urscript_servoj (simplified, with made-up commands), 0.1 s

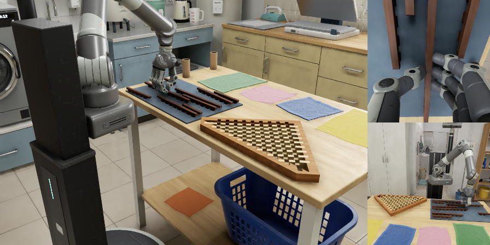R joints -55 39 -46 106 19 64 160, 541 175 40, -7 1 -100, -99 11 7, 8, tips 0 -16 175, 30 15 178, 0 15 178, -30 15 178. Torso joints 753. Base. Camera -572 -1050 612, 65 64 -42, 70 -72 -2
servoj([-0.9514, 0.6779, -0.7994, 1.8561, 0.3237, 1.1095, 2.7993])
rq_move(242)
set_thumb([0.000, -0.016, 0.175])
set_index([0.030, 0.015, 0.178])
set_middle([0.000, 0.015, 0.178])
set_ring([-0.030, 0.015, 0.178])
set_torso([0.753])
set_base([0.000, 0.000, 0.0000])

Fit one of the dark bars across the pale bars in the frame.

servoj([-0.9606, 0.6409, -0.8227, 1.8518, 0.2749, 1.1501, 2.7928])
rq_move(255)
set_thumb([0.000, -0.003, 0.169])
set_index([0.030, 0.007, 0.175])
set_middle([0.000, 0.006, 0.175])
set_ring([-0.030, 0.007, 0.175])
set_base([0.000, 0.000, 0.0003])
